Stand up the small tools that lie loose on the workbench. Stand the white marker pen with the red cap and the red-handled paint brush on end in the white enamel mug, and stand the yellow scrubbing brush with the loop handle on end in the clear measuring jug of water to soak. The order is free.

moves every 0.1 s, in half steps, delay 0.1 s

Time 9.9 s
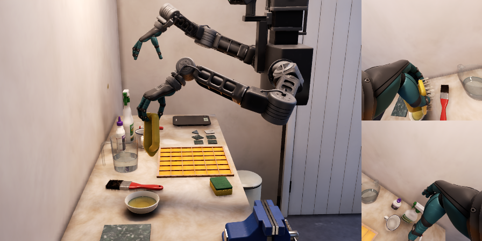C518 R460564696500600500400500495096t515488623i521606624m504606625r487607622e532549768 L467601589479598503589517543043t515483624i522427626m505424625r488432622e582589565

L433472574531486513500
L434476572531486513500
L436482571531484513500t503469492
L439486570531484513500e447512542
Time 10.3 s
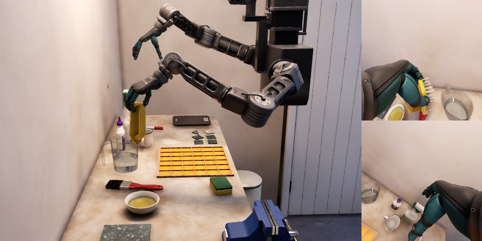C518 R460564696500600500400500495096t515488623i521606624m504606625r487607622e532549768 L453596605469592523582513556043t515483624i522427626m505424625r488432622e566594574

L442488568531486513500e454510541
L445490563531486513500
L453496555529486513500
L460498545526488509500
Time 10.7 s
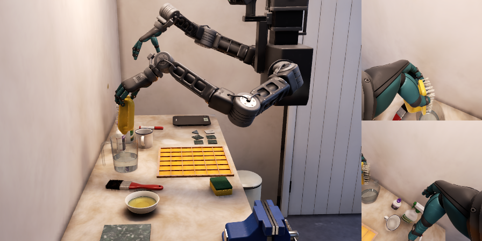C518 R460564696500600500400500495096t515488623i521606624m504606625r487607622e532549767 L440593620458582539574506567043t516483624i522427626m505424625r488432622e555596583

L471500534521490507500
L480500525513494507500
L490500511507496505500
hold
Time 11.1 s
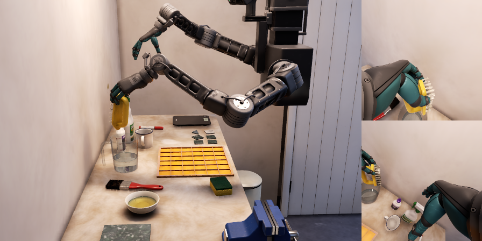C518 R460564696500600500400500495096t515488623i521606624m504606625r487607622e532549767 L435593627451574547569500572043t516483624i522427626m505424625r488432622e551599589

hold
hold
L501502503496498494500
L502506505489496490500
